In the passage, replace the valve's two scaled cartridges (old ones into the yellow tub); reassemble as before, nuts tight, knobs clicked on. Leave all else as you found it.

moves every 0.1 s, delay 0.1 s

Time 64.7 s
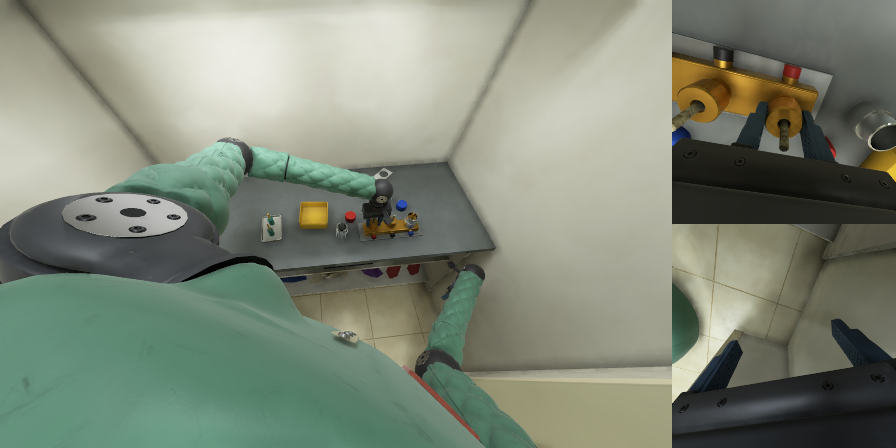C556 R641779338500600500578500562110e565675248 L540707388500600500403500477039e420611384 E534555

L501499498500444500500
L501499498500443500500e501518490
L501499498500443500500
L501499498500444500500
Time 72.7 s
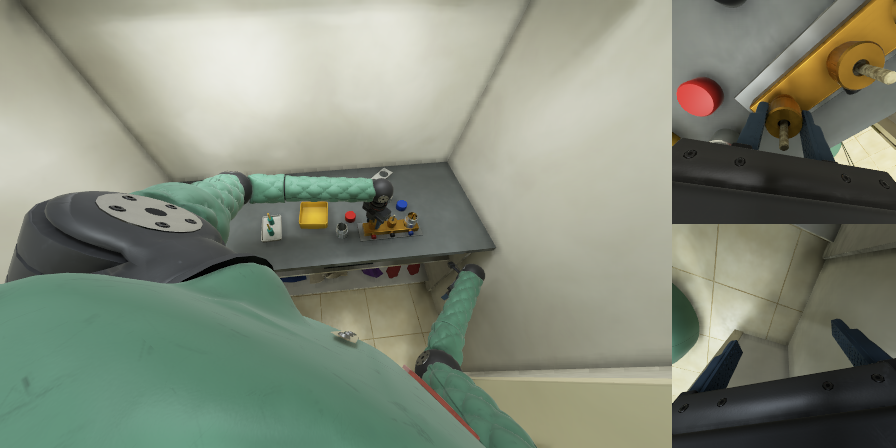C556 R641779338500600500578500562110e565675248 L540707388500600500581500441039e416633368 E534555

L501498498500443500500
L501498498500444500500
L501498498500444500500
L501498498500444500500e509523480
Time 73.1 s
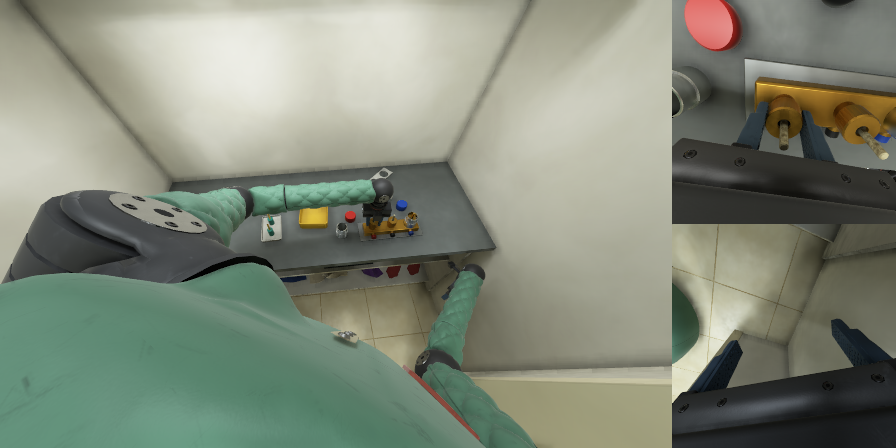C556 R641779338500600500578500562110e565675248 L540706388500600500600500510039e417640362 E534555

L501498498500443500500
L501498498500443500500
L501498498500443500500
L501498498500448500500e515523476
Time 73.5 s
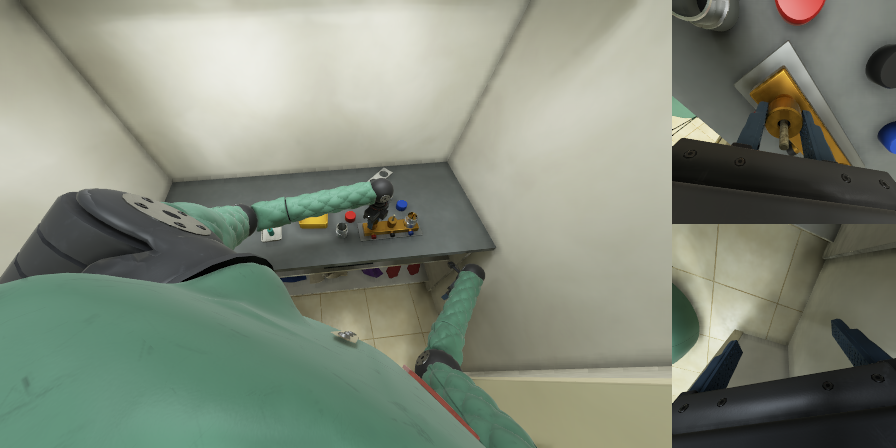C556 R641779338500600500578500562110e565675248 L540706388500600500551500586039e420653349 E534555

L501498498500467500500
hold
L501498498500498500500
hold
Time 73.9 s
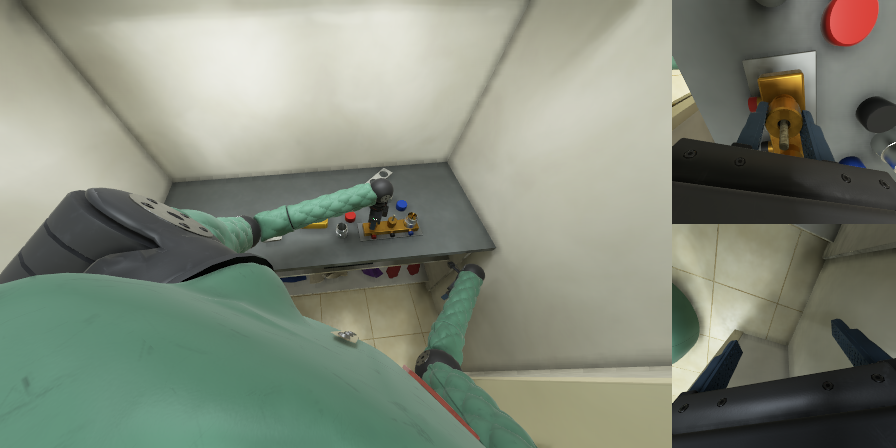C556 R641779338500600500578500562110e565675249 L540707389500600500524500597039e421656345 E534555

L501498498500500500515
hold
hold
hold
L500498499500504500500
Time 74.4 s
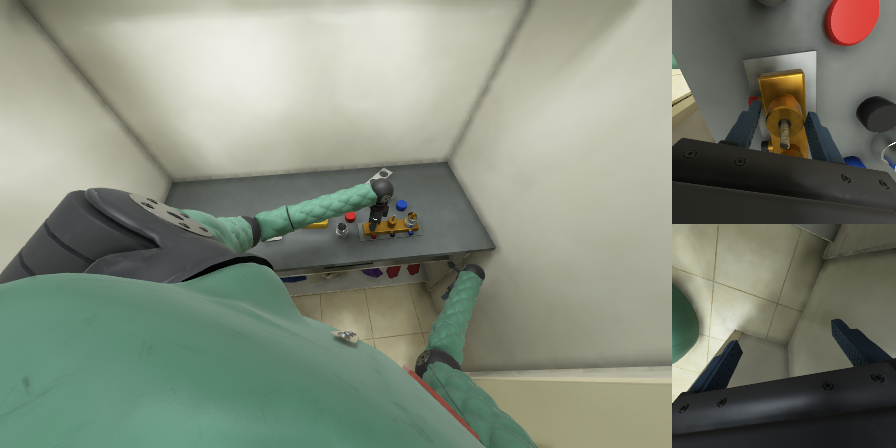C556 R641779338500600500578500562110e565675249 L540706389500600500524500597054e421656345 E534555

L500499499500523500500
L500499499500544500500
L499498500500555500500e496474530
L500498500500556500500
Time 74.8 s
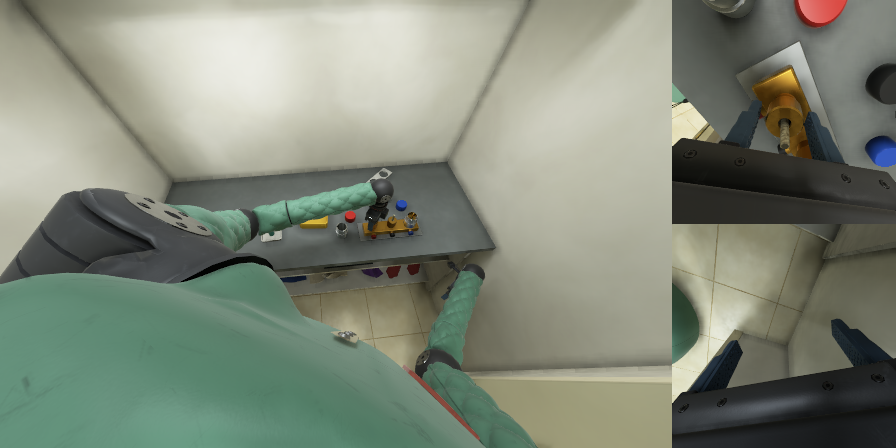C556 R641779338500600500578500562110e565675249 L540707389500600500571500571054e419649353 E534555

L500498499500555500500
L500498498500556500500e500476525
L500497498500557500500
L500498499500556500500
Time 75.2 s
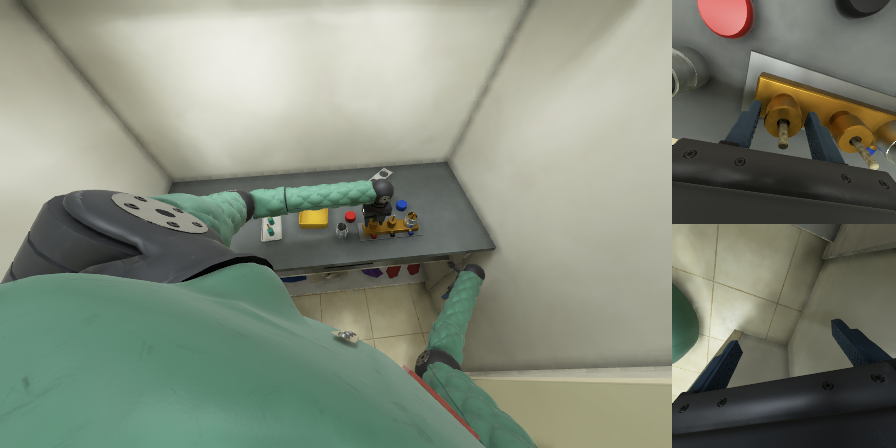C556 R641779338500600500578500562110e565675249 L540706389500600501600500497054e417639363 E534555

L500498499500556500500
L500498499500555500500
L501498499500555500500e506479518
L500498499500555500500
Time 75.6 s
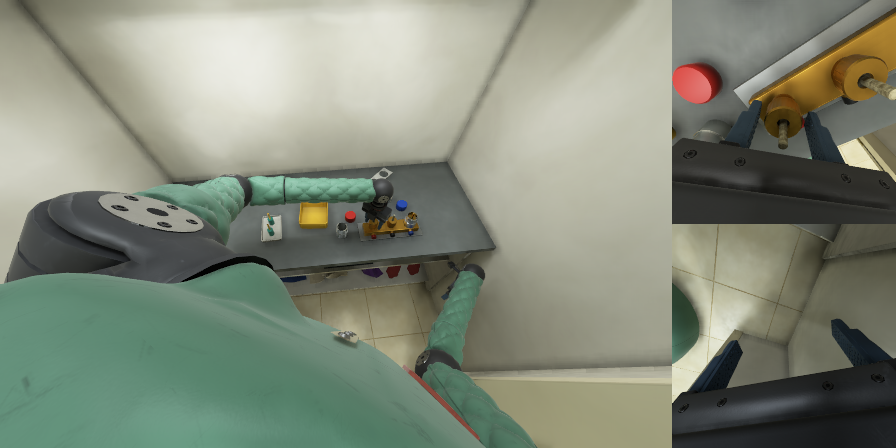C556 R641779338500600500578500562110e565675249 L540706388500600501573500431054e416632369 E534555

L500498499500556500500
L500499498500556501500
L500498499500557501500
L500498499500557500500
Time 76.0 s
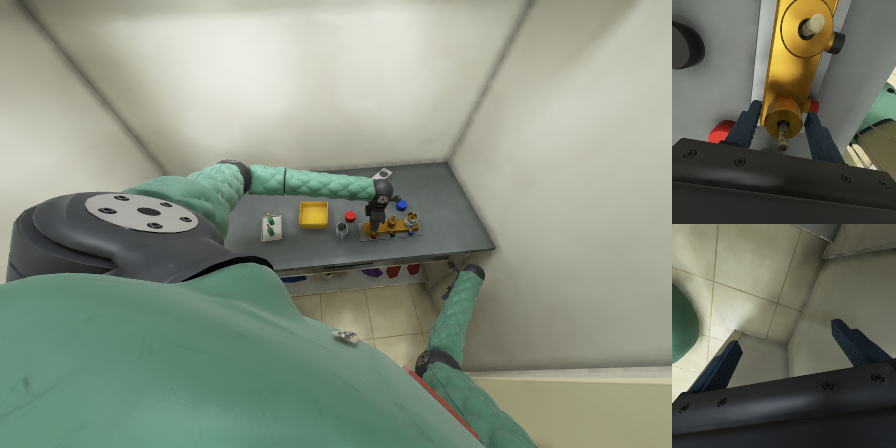C556 R641779338500600500578500562110e565675248 L540707388500600501487501401054e417622377 E534555

L500498498499555500500e508483514
L500498498500555500500
L501498499500556500500
L500498499500555500500
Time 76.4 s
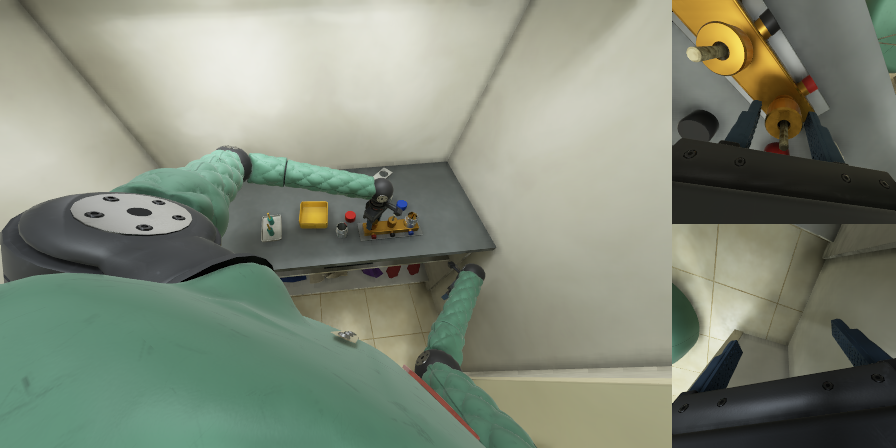C556 R641779338500600500578500562110e565675248 L540706388500600500426500433054e418616381 E534555

L500498499500557500500
L500498498500557500500e510483511
L500498499500557500500
L500498499500557500500
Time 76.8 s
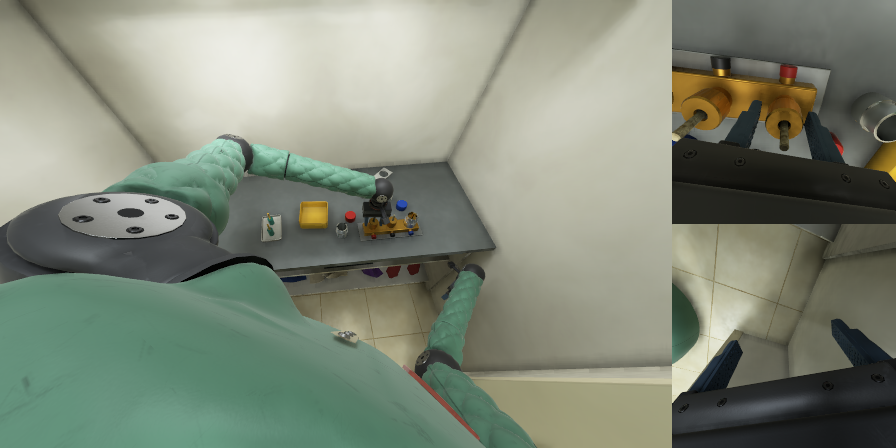C556 R641779338500600500578500562110e565675248 L540706388500600499402500520054e421607386 E534555

L500499498500556500500
L501498499500551500500
L500497499500532500500
L500498498500512500500
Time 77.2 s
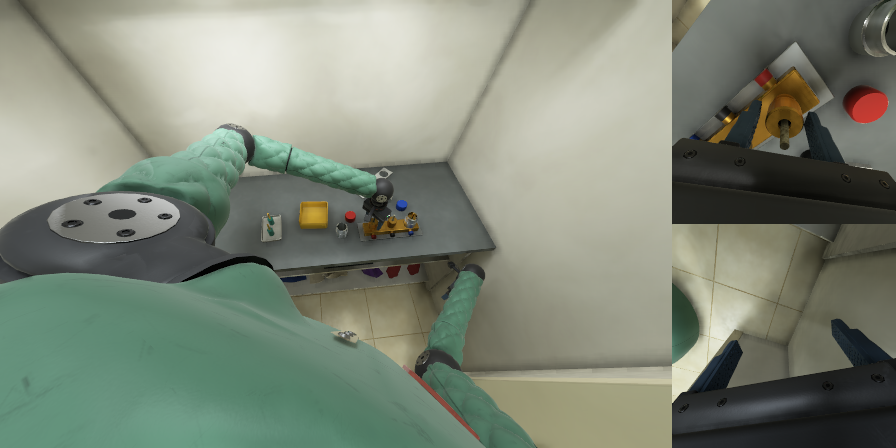C556 R641779338500600500578500562110e565675248 L540706388500600499436500576054e423603388 E534555

hold
hold
L500498499500500500460
L500498499500500500460
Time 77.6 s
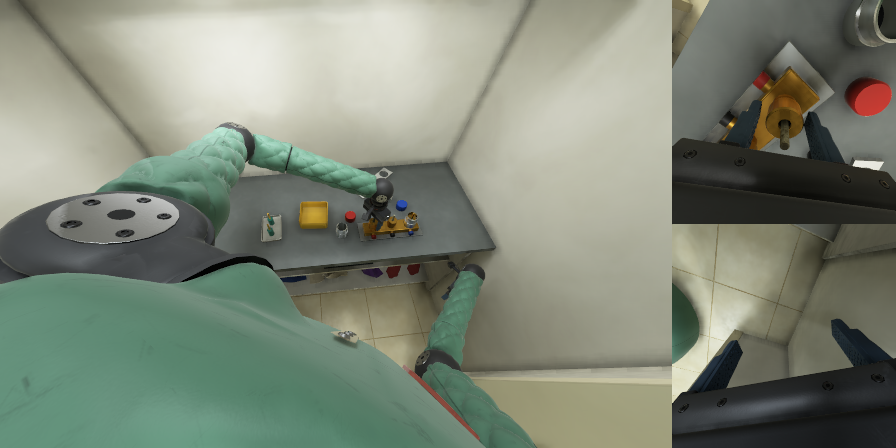C556 R641779338500600500578500562110e565675248 L540706388500600499439501579052e423602388 E534555

L500498499500500500460
L501499499501500500490
L501499499501496500490
L501498499500477500490
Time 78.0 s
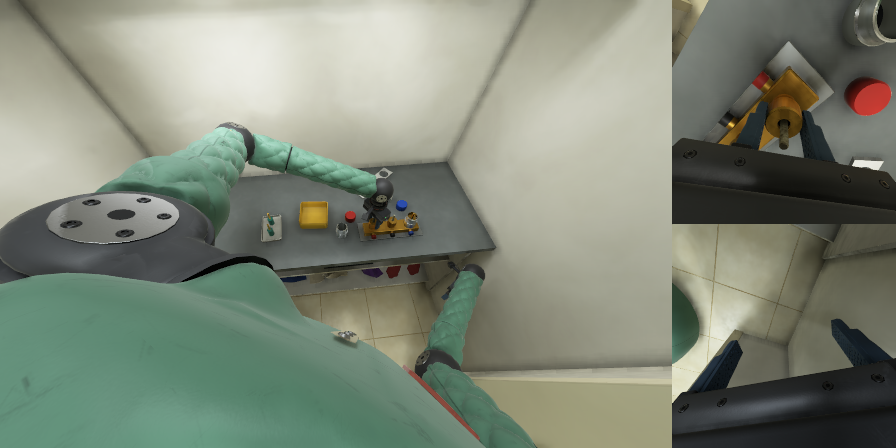C556 R641779338500600500578500562110e565675248 L540706388500600499438500578039e423603388 E534555

L501498499500456500500e501512495
L501498499500445500500
L501498498500444500500
L501498498500444500500
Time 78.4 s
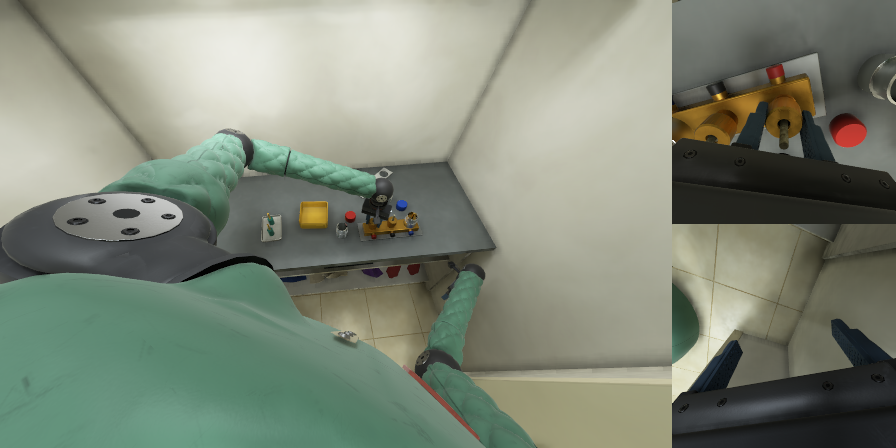C556 R641779338500600500578500562110e565675248 L540706388500600500402500519039e421608385 E534555

L501497498500443500500
L501497498500443500500e500515492
L501497498500443500500
L501497499500442500500
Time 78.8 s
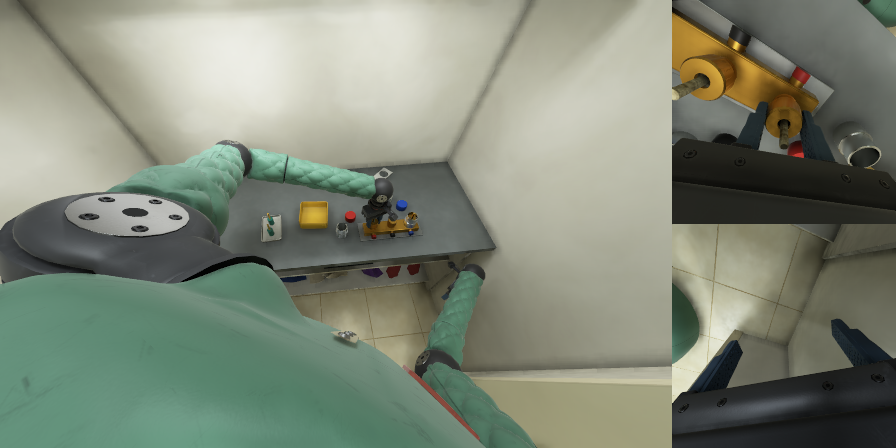C556 R641779337500600500578500562110e565675248 L540706388500600500420500440039e419614381 E534555

L501497499500443500500
L501497499500444500500
L501497499500443500500
L501496498500444500500e503517489
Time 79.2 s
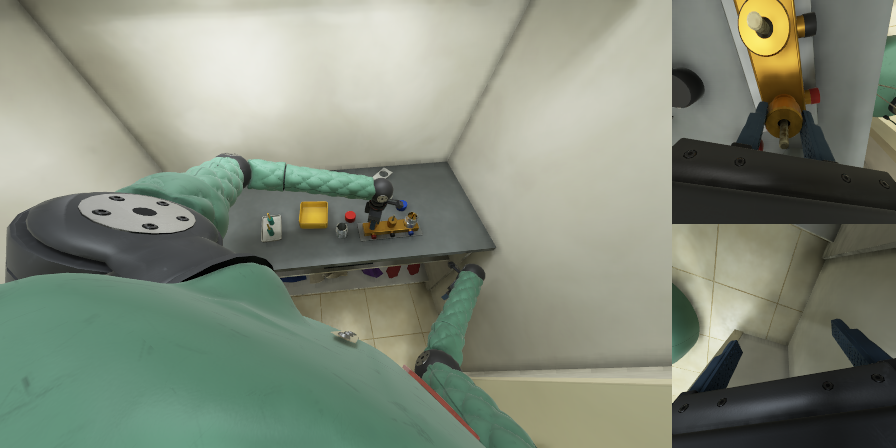C556 R641779338500600500578500562110e565675248 L540706388500600500490500400039e417622376 E534555

L501496498500443500500e503517489
L501496498500444500500e503519488
L501496499500444500500e504521486
L501496499500443500500e504521485
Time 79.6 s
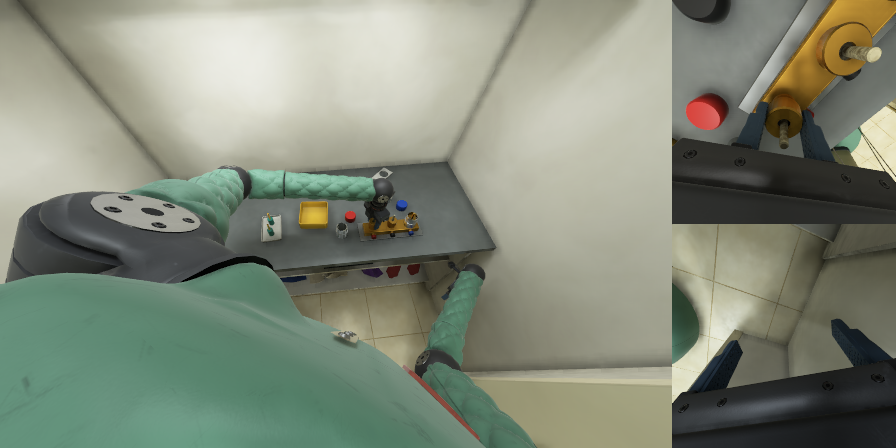C556 R641779337500600500578500562110e565675248 L540706388500600500567500426039e416629371 E534555

L501496499500444500500e505521484
L501495498500445500500e506521484
L501495498500443500500e506522482
L501495498500444500500e507523482
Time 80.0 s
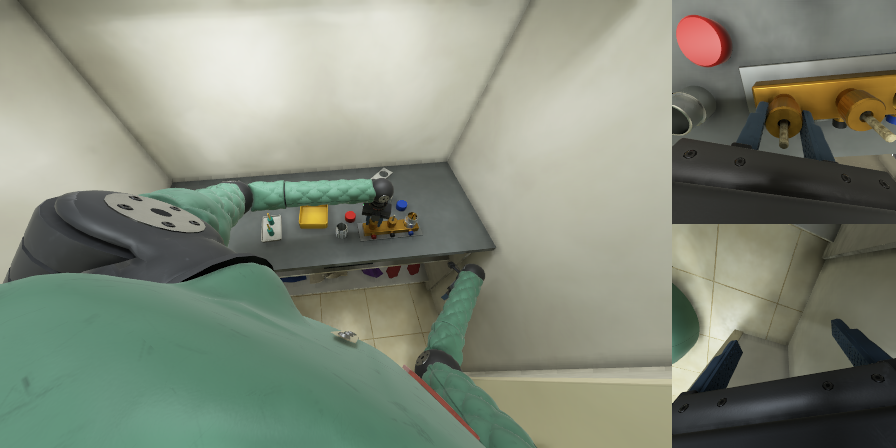C556 R641779337500600500578500562110e565675248 L540706388500600500600500500039e416638363 E534555

L501495498500444500500
L501495498500444500500
L501495498500444500500
L501494498500443500500e513525476
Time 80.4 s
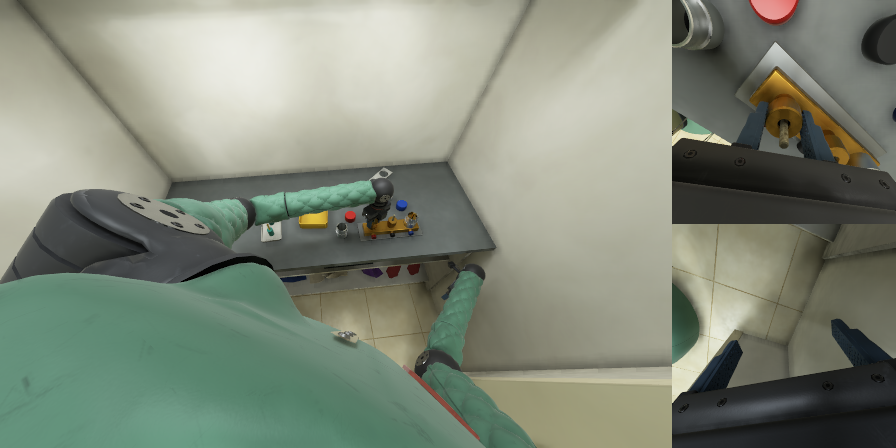C556 R641779337500600500578500562110e564675248 L539706388500600500575500567039e417646356 E534555

L501494498500448500500e513521478
L500499498500468500500
L500500499501487500500
hold
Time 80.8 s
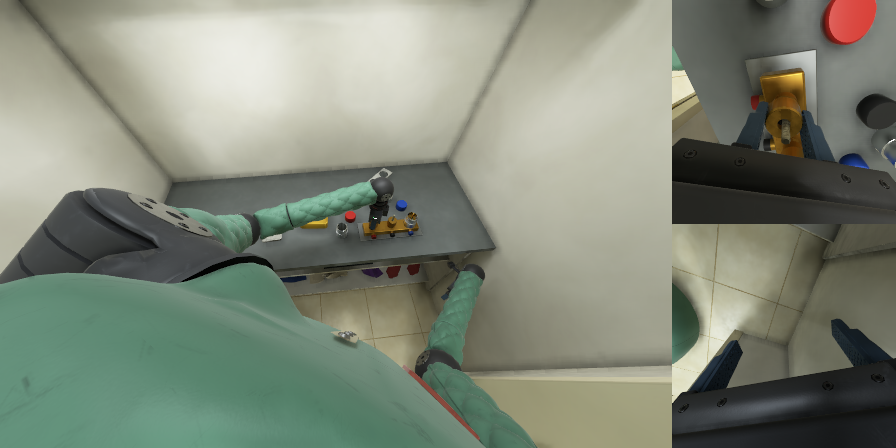C556 R641779338500600500578500562110e565675249 L540705389500600500523500597039e421655347 E534555

hold
L500482499500508500500
L500466499500515500500
L500457499500518500500
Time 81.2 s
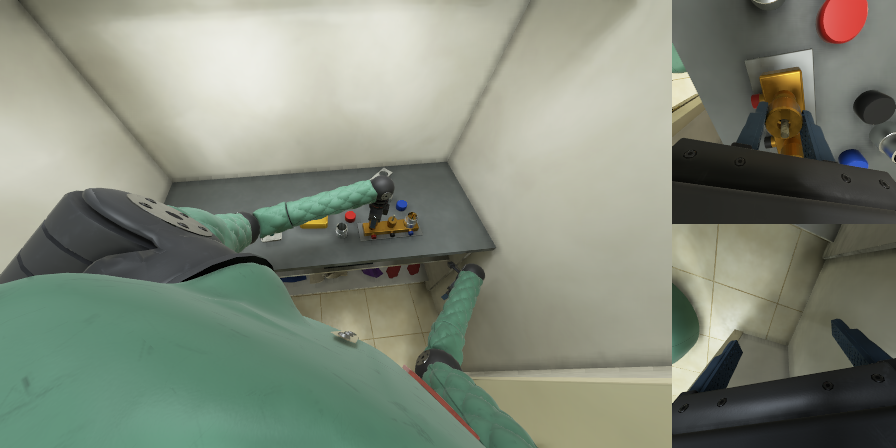C556 R641779338500600500578500562110e565675249 L540701389500600500530500595039e420654348 E534555

L498458497500518500500
L487468495500518500500e488481517
L474480493500518501500
L461495490499517501500
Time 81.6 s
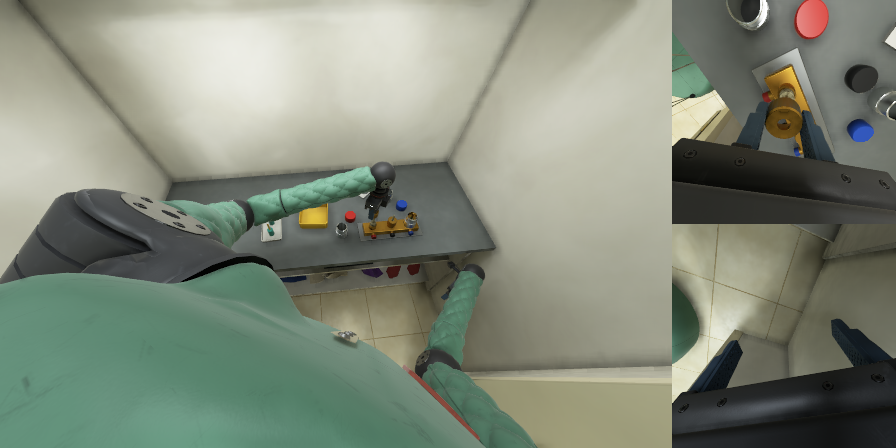C556 R641779338500600500578500562110e565675249 L536686388500600501555499584039e416647355 E534555

L453505488499518500500
L452512487500518500500
L454515487500518500500
L455519488500518500500
